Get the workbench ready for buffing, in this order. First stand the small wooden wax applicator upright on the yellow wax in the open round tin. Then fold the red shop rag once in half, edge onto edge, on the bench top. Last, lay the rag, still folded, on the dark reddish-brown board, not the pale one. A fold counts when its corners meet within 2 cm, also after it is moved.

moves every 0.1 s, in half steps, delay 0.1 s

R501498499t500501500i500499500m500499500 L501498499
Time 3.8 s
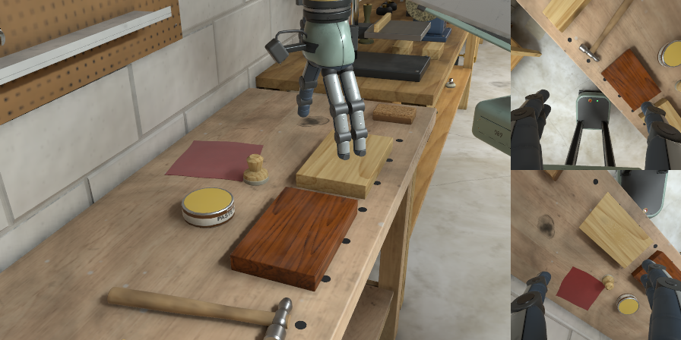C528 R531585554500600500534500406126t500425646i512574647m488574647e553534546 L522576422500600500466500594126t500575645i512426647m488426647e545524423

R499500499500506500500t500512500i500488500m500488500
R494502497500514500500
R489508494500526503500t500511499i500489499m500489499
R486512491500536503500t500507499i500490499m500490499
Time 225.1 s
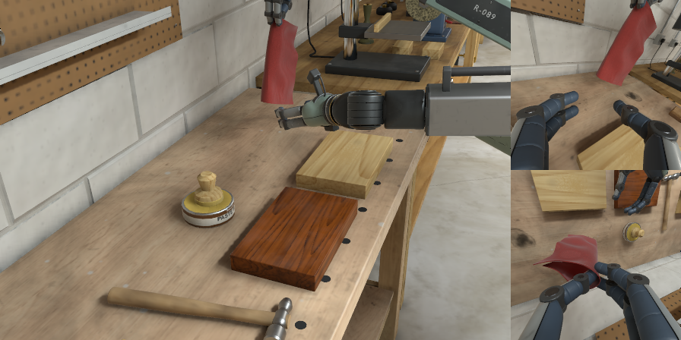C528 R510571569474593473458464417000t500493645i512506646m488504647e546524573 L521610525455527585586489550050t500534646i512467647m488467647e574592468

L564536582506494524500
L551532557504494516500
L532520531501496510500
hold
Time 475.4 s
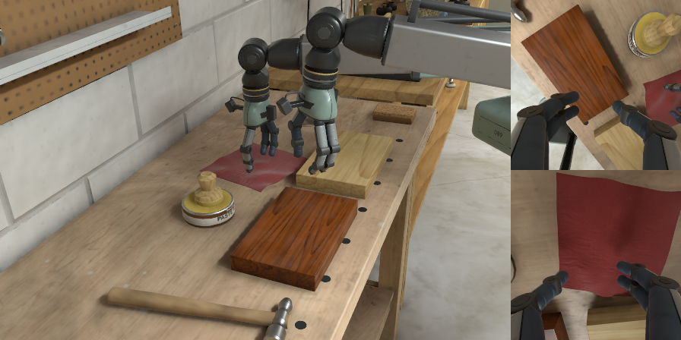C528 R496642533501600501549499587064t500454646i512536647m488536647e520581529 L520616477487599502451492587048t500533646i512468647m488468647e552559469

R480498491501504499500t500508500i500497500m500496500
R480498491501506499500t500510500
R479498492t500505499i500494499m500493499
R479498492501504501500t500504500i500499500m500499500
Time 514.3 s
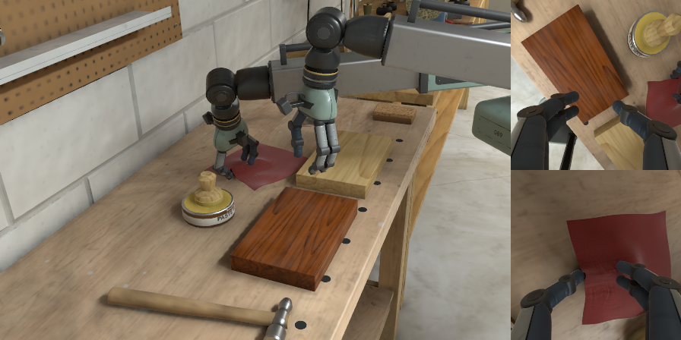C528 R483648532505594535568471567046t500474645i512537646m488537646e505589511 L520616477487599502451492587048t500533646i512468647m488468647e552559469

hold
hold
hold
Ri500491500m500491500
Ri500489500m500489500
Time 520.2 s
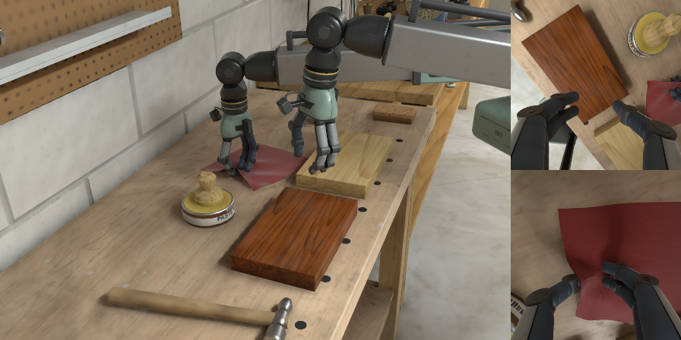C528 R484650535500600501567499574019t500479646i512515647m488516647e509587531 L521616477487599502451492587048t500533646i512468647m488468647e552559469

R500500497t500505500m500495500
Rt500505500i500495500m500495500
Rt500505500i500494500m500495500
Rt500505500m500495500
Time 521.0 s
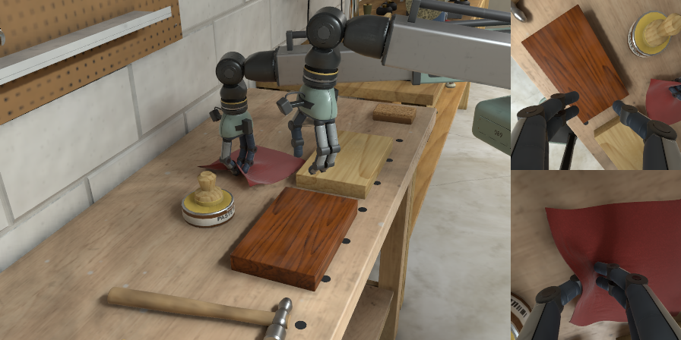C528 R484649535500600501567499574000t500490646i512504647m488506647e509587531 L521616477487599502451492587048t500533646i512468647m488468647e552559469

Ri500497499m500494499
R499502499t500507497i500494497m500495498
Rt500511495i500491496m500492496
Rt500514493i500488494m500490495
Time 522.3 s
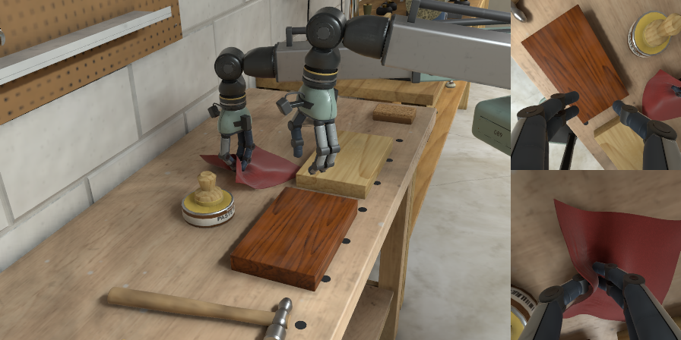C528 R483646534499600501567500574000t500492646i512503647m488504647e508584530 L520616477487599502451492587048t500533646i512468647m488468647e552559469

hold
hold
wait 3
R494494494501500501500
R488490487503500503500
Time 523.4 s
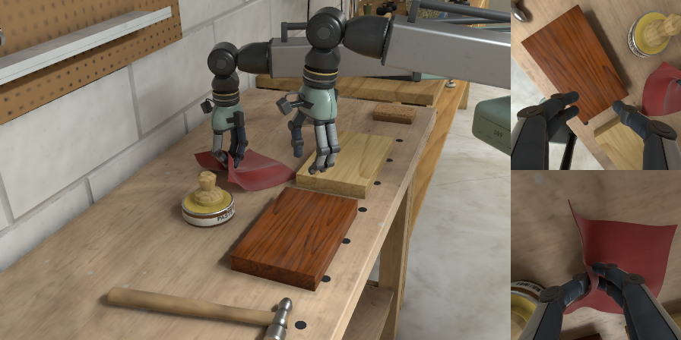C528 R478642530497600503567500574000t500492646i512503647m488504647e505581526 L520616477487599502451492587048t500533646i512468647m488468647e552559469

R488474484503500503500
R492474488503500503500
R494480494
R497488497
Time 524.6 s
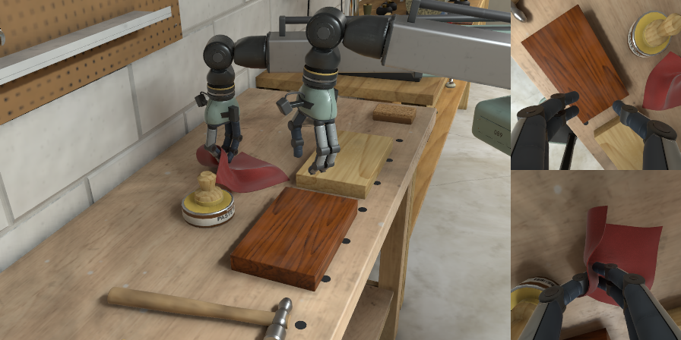C528 R476638528495600504567500574000t500492646i512503647m488504647e504577523 L520616477487599502451492587048t500533646i512468647m488468647e552559469

hold
hold
hold
hold
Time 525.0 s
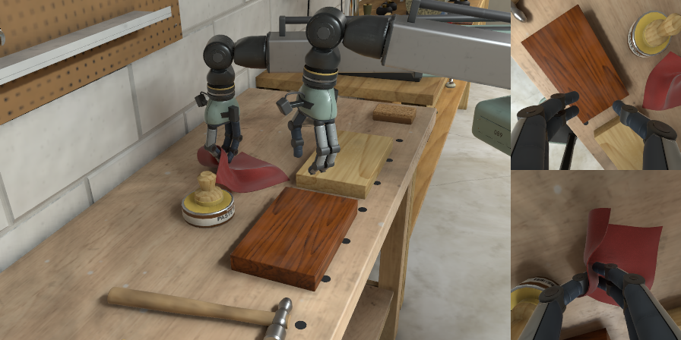C528 R476638528495600504567500574000t500492646i512503647m488504647e504577523 L520616477487599502451492587048t500533646i512468647m488468647e552559469

hold
hold
hold
hold
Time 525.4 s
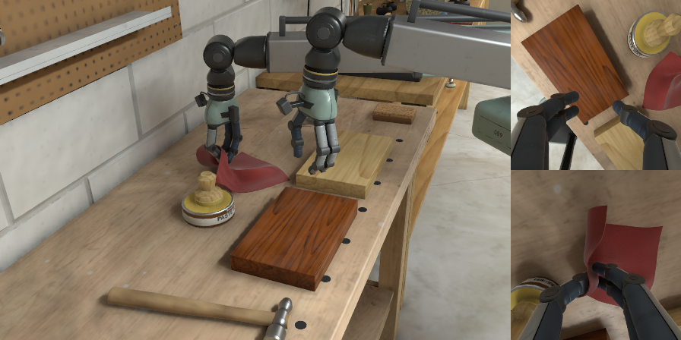C528 R476638528495600504567500574000t500492646i512503647m488504647e504577523 L520616477487599502451492587048t500533646i512468647m488468647e552559469

hold
R503496500497496506500
R507494502493494513500
R511492506485488519500
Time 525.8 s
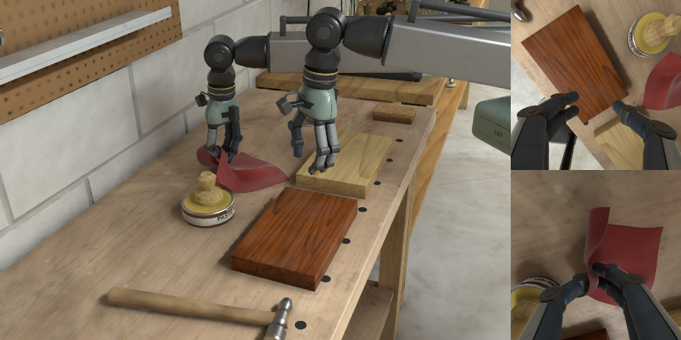C528 R476638528492600503566503575000t500492646i512503647m488504647e506577524 L520616477487599502451492587048t500533646i512468647m488468647e552559469

R515492507480486525500
R514492509477482528500
R515492507477482531500
R515492510476482533500
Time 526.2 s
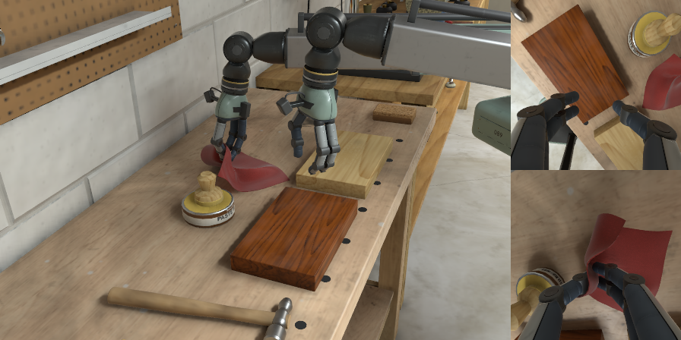C528 R478637529477597489556522580000t500492646i512503647m488504647e517578532 L520616477487599502451492587048t500533646i512468647m488468647e552559469

R518494510476484533500
R518496510476484533500
R519498512476486533500
R522502515475490535500
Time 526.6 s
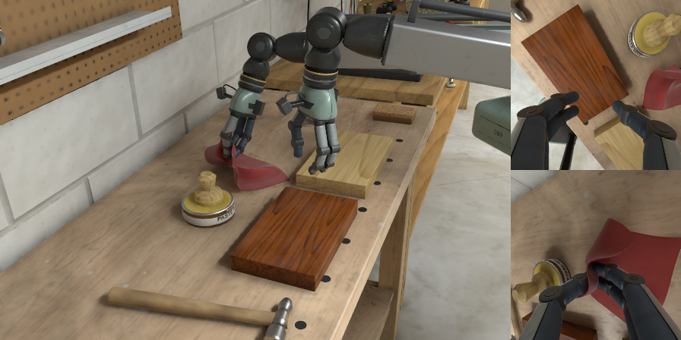C528 R480636531461588472541544580000t500492646i512503647m488504647e529582542 L520616477487599502451492587048t500533646i512468647m488468647e552559469

R525504518476494536500
R528506518476496536500
R528508518478496535500
R522508515481498529500
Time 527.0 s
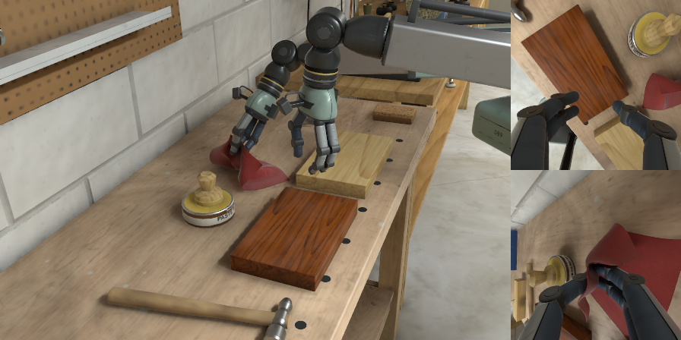C528 R485637534445573459527562573000t500492646i512503647m488504647e542590550 L520616477487599502451492587048t500533646i512468647m488468647e552559469

R517504512485498522500
R508502506491498514500
hold
R501500499
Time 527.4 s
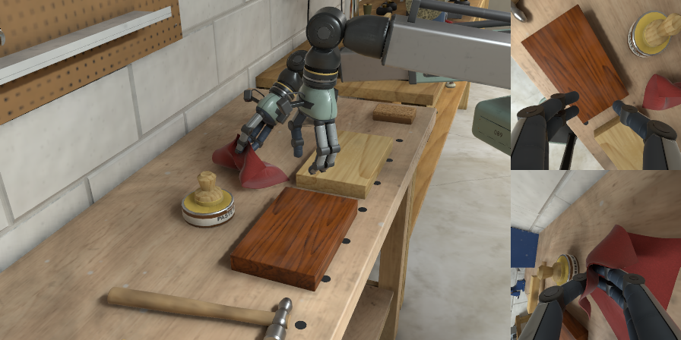C528 R486637535438563454520570569000t500492646i512503647m488504647e547595554 L520616477487599502451492587048t500533646i512468647m488468647e552559469

hold
hold
hold
hold
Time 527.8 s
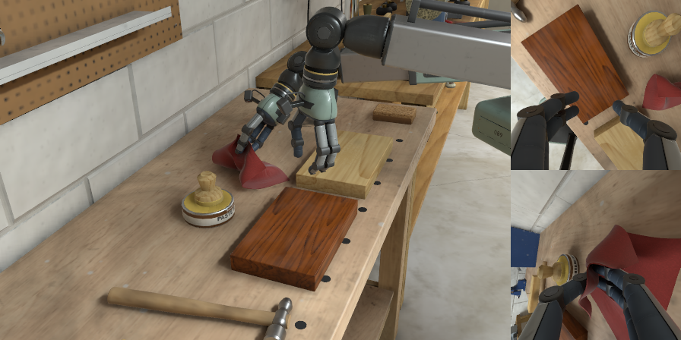C528 R486638535438563454519570569000t500492646i512503647m488504647e547595554 L520616477487599502451492587048t500533646i512468647m488468647e552559469

R504498499501498504500
R508502500504494510500
R516506502507490519500
R521508502508486523500
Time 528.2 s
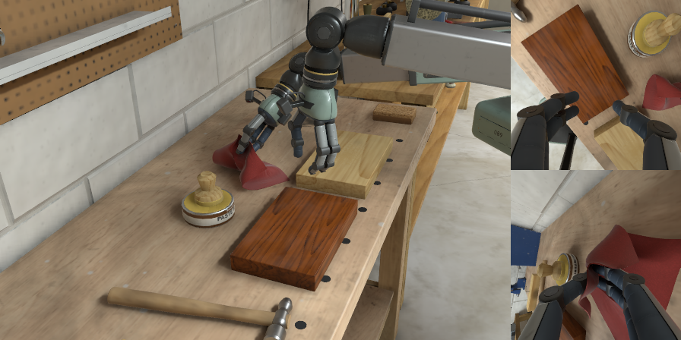C528 R487638535436561453514569571000t500492646i512503647m488504647e549597554 L520616477487599502451492587048t500533646i512468647m488468647e552559469

R526512498507486521500
R527514491505490517500
R527516485
R526516481501498504500
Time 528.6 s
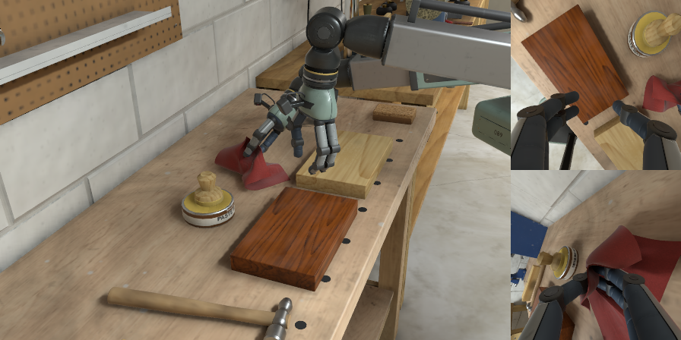C528 R492641534433555451502568574000t500492646i512503647m488504647e555602554 L520616477487599502451492587048t500533646i512468647m488468647e552559469

R519510485
hold
hold
hold
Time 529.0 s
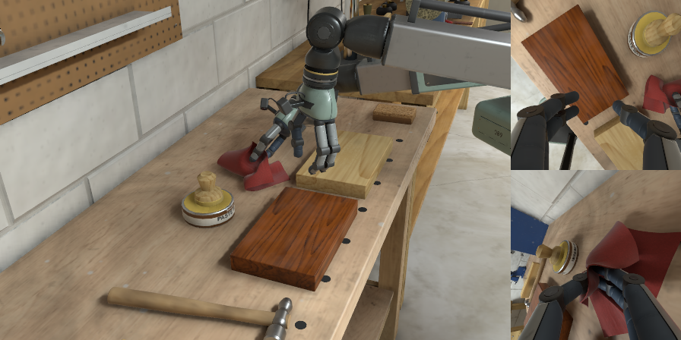C528 R494642533433555451501568574000t500492646i512503647m488504647e558603553 L520616477487599502451492587048t500533646i512468647m488468647e552559469

hold
hold
hold
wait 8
R498498504507494504500
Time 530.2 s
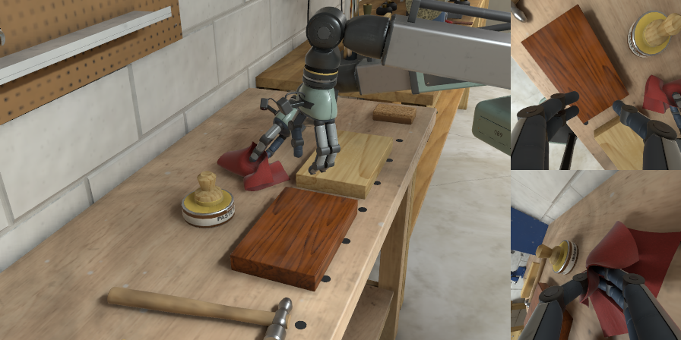C528 R494642533433555451501568574000t500492646i512503647m488504647e558603553 L520616477487599502451492587048t500533646i512468647m488468647e552559469

R495496510511490509500
R493494515519484515500
R490494521526478519500
R489494524531476521500
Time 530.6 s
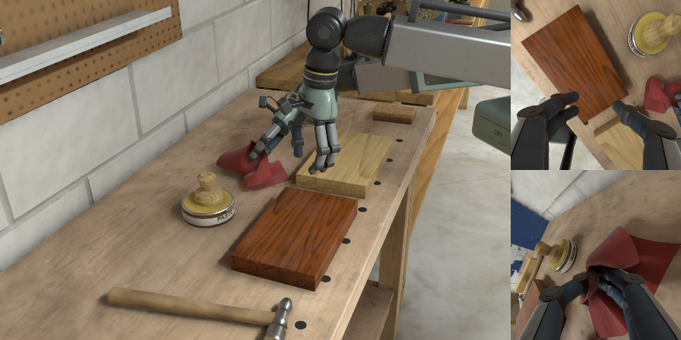C528 R493642535433555450490560580000t500492646i512503647m488504647e556603555 L520616477487599502451492587048t500533646i512468647m488468647e552559469

R488494525531476523500
R490494521526480519500
R493494515519484515500
R497496508511490509500
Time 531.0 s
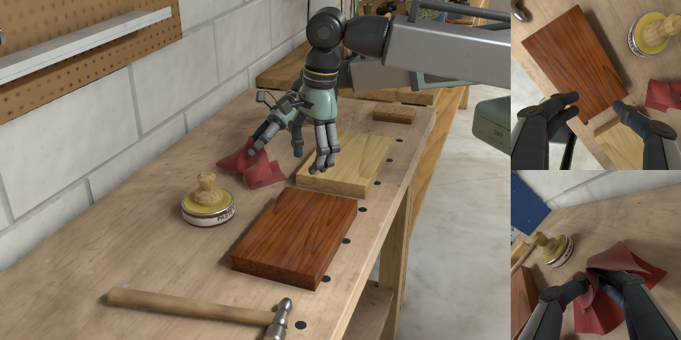C528 R491641539433555451473544586000t500492646i512502647m488504647e554602559 L520616477487599502451492587048t500533646i512468647m488468647e552559469

hold
hold
hold
R503502497497504494500
R504506496496508487500
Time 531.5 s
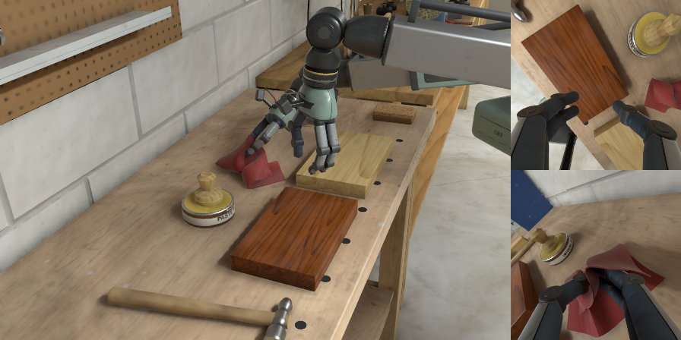C528 R491641540433555450471542586000t500492646i512502647m488504647e554602559 L520616477487599502451492587048t500533646i512468647m488468647e552559469

R507514493492514480500
R510516493491516476500
R510516493492516477500
R507512496493512481500
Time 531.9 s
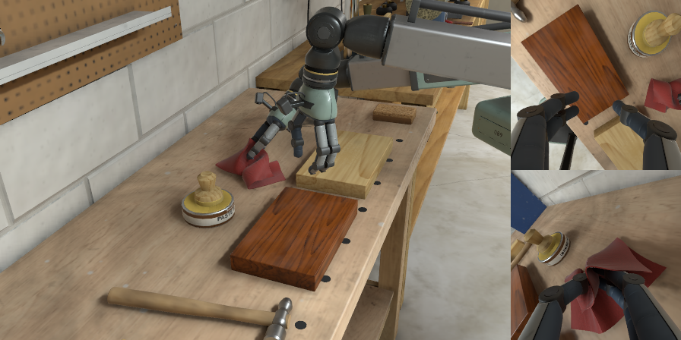C528 R492644539436560453483549586000t500492646i512503647m488504647e554602557 L520616477487599502451492587048t500533646i512468647m488468647e552559469

R504506496497508489500
R503502497497504494500
hold
hold
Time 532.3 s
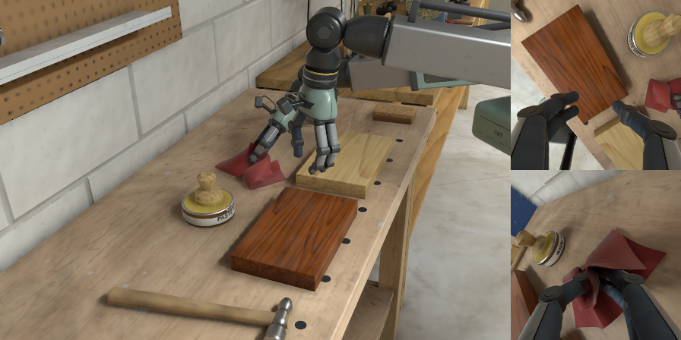C528 R493645539438564454490552585000t500492646i512503647m488504647e553602556 L520616477487599502451492587048t500533646i512468647m488468647e552559469

R500498500
hold
hold
R495496510506496503500
R488494519508492506500
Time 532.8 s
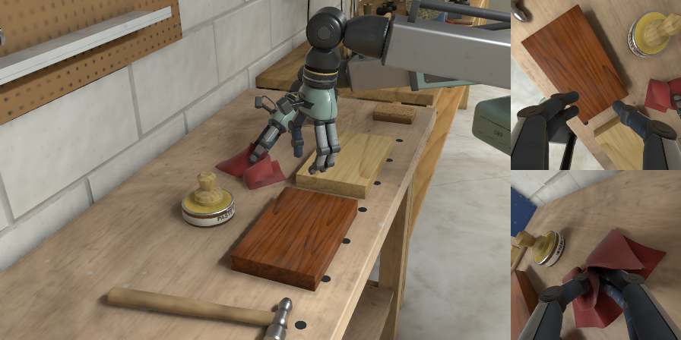C528 R493645539438563454490552585000t500492646i512503647m488504647e553602557 L520616477487599502451492587048t500533646i512468647m488468647e552559469

R484492526
R484494524504498502500
R488496517496508493500
R494498508488518484500
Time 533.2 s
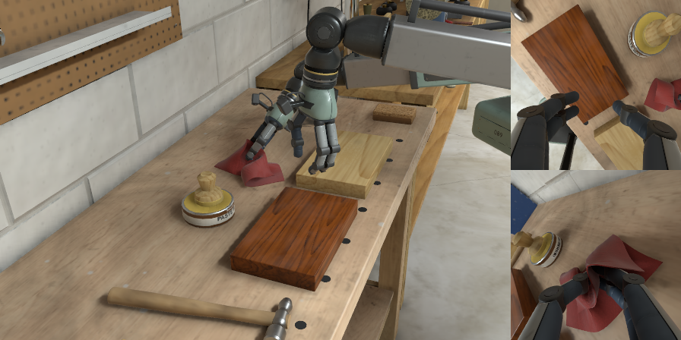C528 R490645543438564455487548586000t500492646i512503647m488504647e550601560 L520616477487599502451492587048t500533646i512468647m488468647e552559469

R498500504481526477500
R500502500479528475500
R500502500478530474500
R500502500479528475500
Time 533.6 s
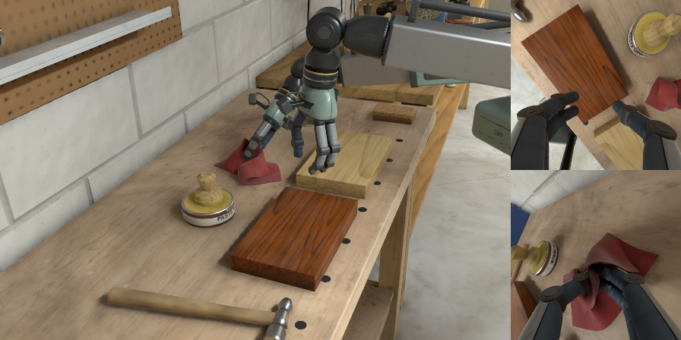C528 R490645544440567456506558581000t500492646i512503647m488504647e549600560 L520616477487599502451492587048t500533646i512468647m488468647e552559469

R500500500482524478500
R500500500486518483500
R501500499492512491500
R501500499496506496500
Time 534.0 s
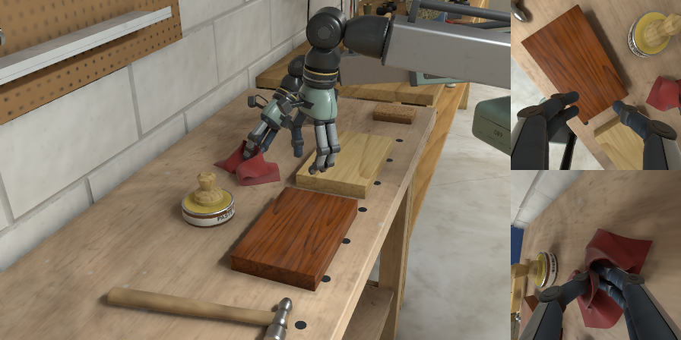C528 R490646544443570457524564573000t500492646i512503647m488504647e547599560 L520616477487599502451492587048t500533646i512468647m488468647e552559469

hold
hold
hold
R509498492499502499500
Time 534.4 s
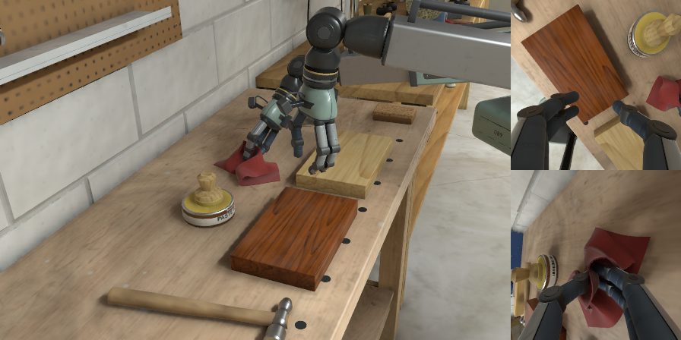C528 R490646544443570458526565572000t500492646i512503647m488504647e547599560 L520616477487599502451492587048t500533646i512468647m488468647e552559469

R515498483497504497500
R522498477496506496500
R523500475497506494500
R525500474496506493500
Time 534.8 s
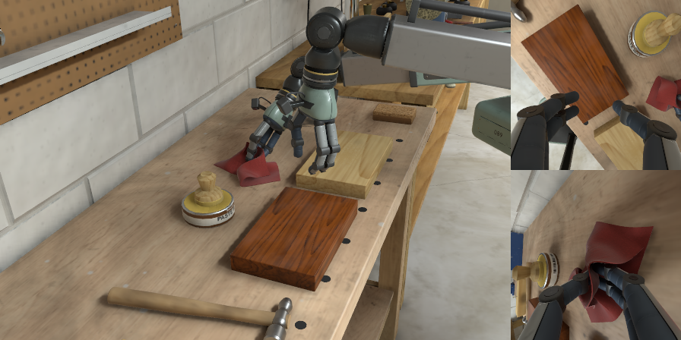C528 R493646541443570458530566569000t500492646i512503647m488504647e550599557 L520616477487599502451492587048t500533646i512468647m488468647e552559469

R520500475496506493500
R515498481
R507498490499502499500
hold
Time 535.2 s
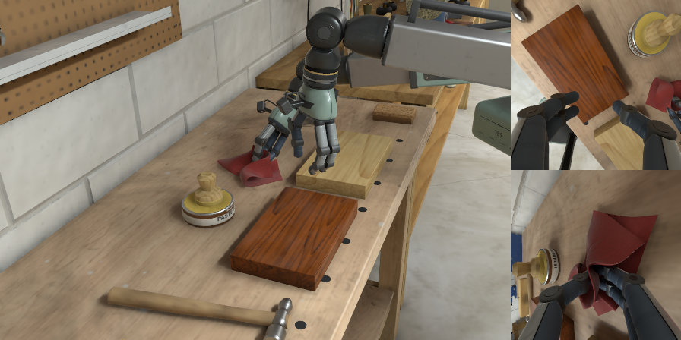C528 R496647538444571458534566567000t500492646i512503647m488504647e553598554 L520616477487599502451492587048t500533646i512468647m488468647e552559469

hold
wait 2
L497500506500506503500t500495500i500505500m500505500
L493502515500514508500
L485506528498524516500t500495500i500505500m500505500
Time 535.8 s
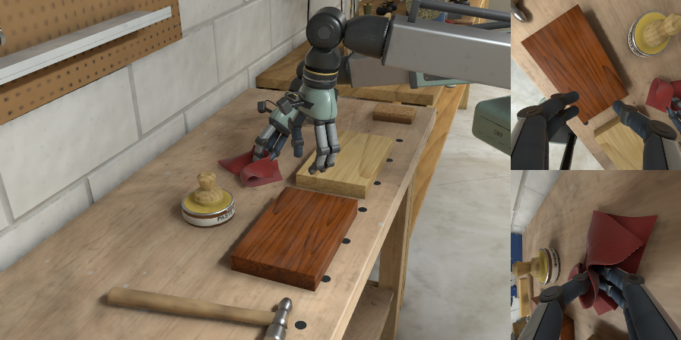C528 R496647538444571458534566567000t500492646i512503647m488504647e553599554 L520616477486599503452491587044t500531646i512470647m488470647e552559469

L479510536499532520500t500494500i500505500m500505500
L475512540499536523500t500494500i500505500m500505500
L475512543499538523500t500494500i500505500m500505500
L475510543498538524500t500494500i500505500m500505500
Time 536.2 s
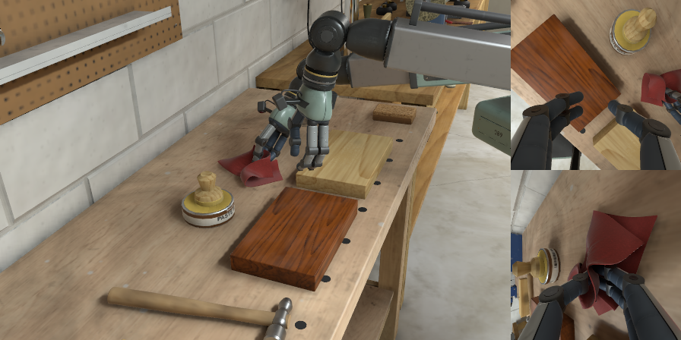C528 R496647538444571458534566567000t500492646i512503647m488504647e553599554 L516618484476597505471487595031t500524646i512476647m488476647e555562473

L475510543498538524500t500494500i500505500m500505500
L475512543498538524500t500494500i500505500m500505500
L475512543499540523500t500494500i500505500m500505500
L475512543499540523500t500495500i500505500m500505500
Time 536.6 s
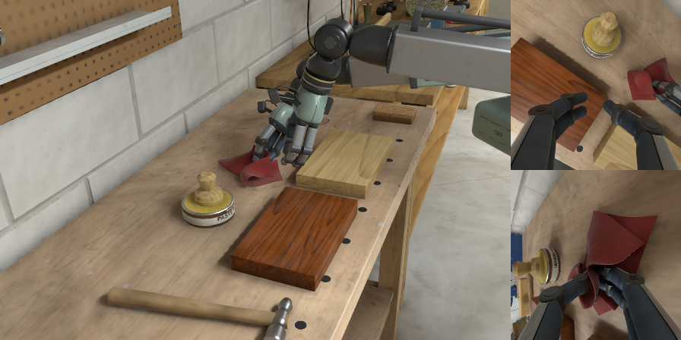C528 R496647538444571458534566567000t500492646i512503647m488504647e553599554 L511620492464593511495487599019t500517646i512481647m488481647e557566477

L475510540501538524500t500495500i500505500m500505500
L476512542501538524500t500495500i500505500m500505500
L476512542501538524500t500495500i500505500m500505500
L473512542498538524500t500495500i500505500m500505500
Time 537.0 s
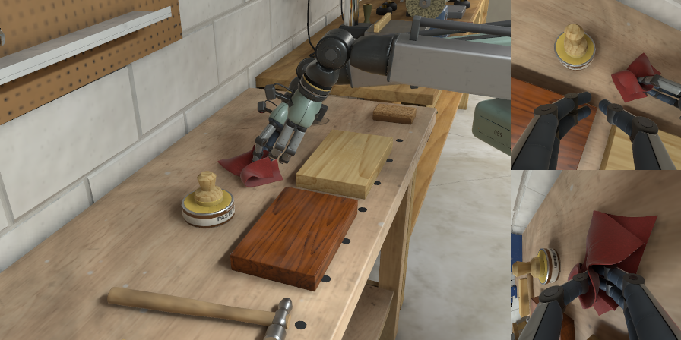C528 R496647538444571458534566567000t500492646i512503647m488504647e553599554 L507622500456587520520488597008t500511646i512487647m488487647e557571479

L473512542498538524500t500495500i500505500m500505500
L472516543498538524500t500496500i500505500m500505500
L471518544499538523500i500505500m500505500
L468526544499538523500t500498499i500501499m500502499
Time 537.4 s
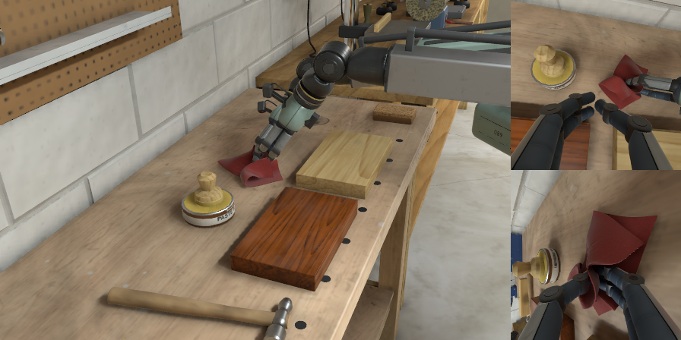C528 R496647538444571458534566567000t500492646i512503647m488504647e553599554 L501625508449581530543494590000t500506646i512492647m488492647e555577480

L463534546499538523500t500493497i500505498m500505498
L461546546499536523500t500488494i500508496m500509496
L459554544499532520500t500486492i500511495m500511495
L464552537501526516500t500493497i500506498m500506498
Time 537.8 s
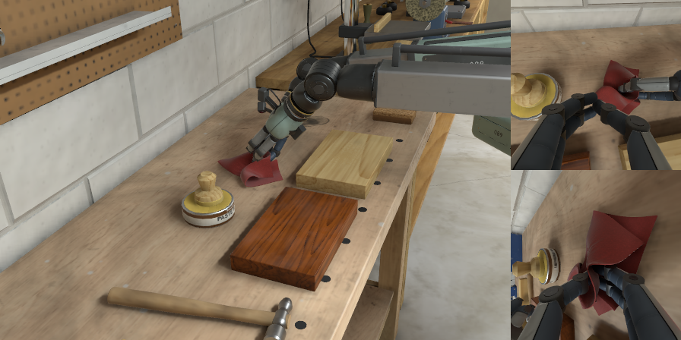C528 R496647538444571458534566567000t500492646i512503647m488504647e553599554 L495631516447574541563502578000t500502644i512495646m488495646e550586482

L471544530501520513500t500499500i500501500m500501500
L481528518500512508500t500500501
Lt500499500i500501500m500501500
Lt500499499
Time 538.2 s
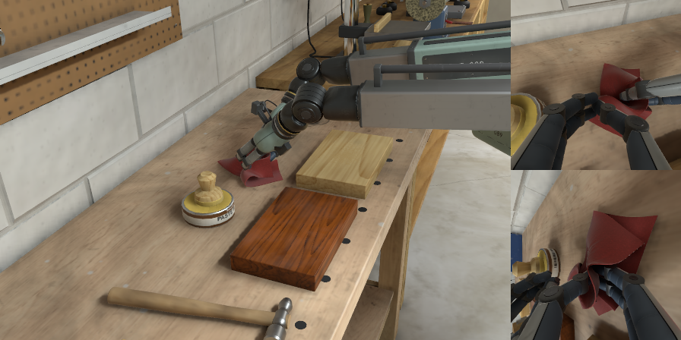C528 R496647538444571458534566567000t500492646i512503647m488504647e553599554 L490639522447571547571506570000t500503645i512495646m488495646e545593484

Lt500499499
Lm500501499
hold
Lm500501499
L501500499t500498499m500502499
L500510497
L500522497
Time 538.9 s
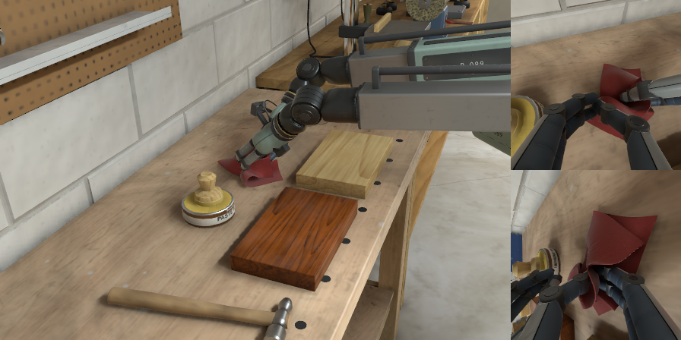C528 R496647538444571458534566567000t500492646i512503647m488504647e553599554 L490639522447571547571507570000t500504645i512495646m488495646e546594484

L499528496
L500528494
L500524494
L503522494t500492497i500505498m500505498
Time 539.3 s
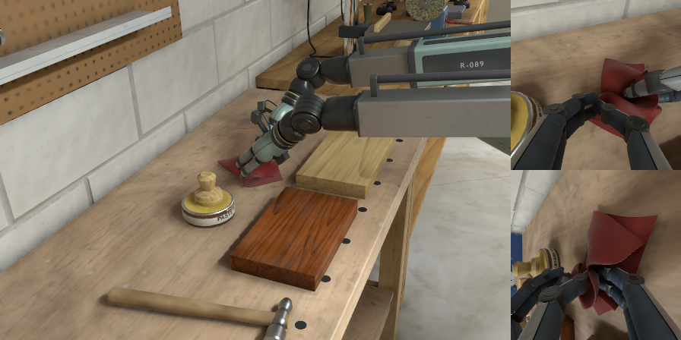C528 R496647538444571458534566567000t500492646i512503647m488504647e553599554 L490644521447571547571507570000t500504645i512495646m488495646e545598484

L502514496t500487494i500510496m500510496
Lt500486493i500511495m500511495
Li500510495
hold
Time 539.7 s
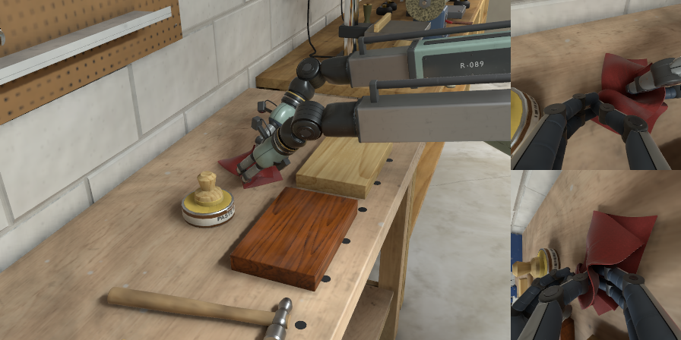C528 R496647538444571458534566567000t500492646i512503647m488504647e553599554 L490647521447571547571507570000t500501644i512496646m488496646e545600483

hold
L501498499
L501500499
hold
L501502499
L500502497
L500504497
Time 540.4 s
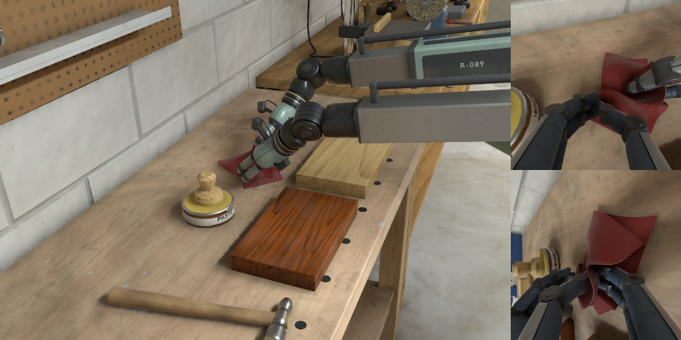C528 R496647538444571458534566567000t500492646i512503647m488504647e553599554 L490647521447571547571507570000t500501644i512496646m488496646e546600483

hold
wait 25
L501500499
L501502499
hold
